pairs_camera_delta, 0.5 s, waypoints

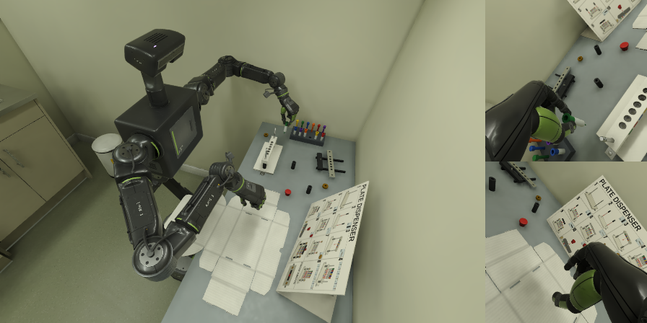R 39 158 855, -1 70 72, 100 0 2, 28, tips 15 17 124, 15 76 125, 6 43 74, -10 40 66, -21 39 59. L 232 -202 1186, -1 69 72, -74 -49 46, 2, tips 15 -34 124, 16 -58 125, 7 -45 63, -10 -43 56, -22 -42 51. Base. Camera 897, 1 -70 -72

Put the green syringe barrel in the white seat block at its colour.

R: position x=+0 y=-1 z=+0 grip=-1 thumb thumb_x=+0 thumb_y=-1 thumb_z=+0 index index_x=+0 index_y=+1 index_z=+0 middle middle_x=+0 middle_y=+0 middle_z=-1 ring ring_x=+0 ring_y=+0 ring_z=+0 little little_x=+1 little_y=+0 little_z=-2 | L: position x=-55 y=+4 z=-25 rotation rx=-0.6 ry=+14.8 rz=+15.8 grip=-2 thumb thumb_x=+2 thumb_y=-6 thumb_z=-2 index index_x=+1 index_y=+6 index_z=-2 middle middle_x=+0 middle_y=+1 middle_z=+1 ring ring_x=+0 ring_y=+0 ring_z=+1 little little_x=+1 little_y=+1 little_z=+1 | base forward=+0 left=+0 turn_left=+0.0
